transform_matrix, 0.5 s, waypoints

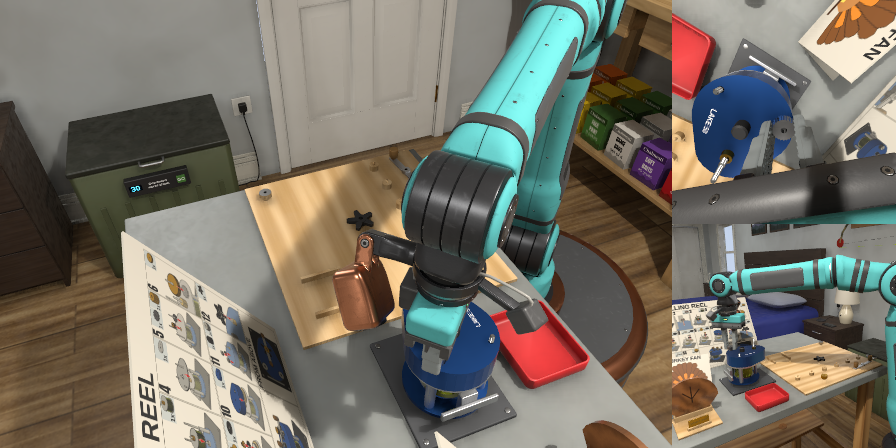R 543 409 992, 0 0 -100, 72 70 0, 23. Camera 750 708 1510, -22 -71 -66, -94 33 -4
matrix: -0.697 0.717 0.000 0.543 0.717 0.697 -0.004 0.409 -0.003 -0.003 -1.000 0.992; gripper: 0.023

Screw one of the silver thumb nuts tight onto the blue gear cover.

matrix: -0.151 0.989 -0.003 0.543 0.989 0.151 -0.004 0.410 -0.003 -0.004 -1.000 0.992; gripper: 0.013
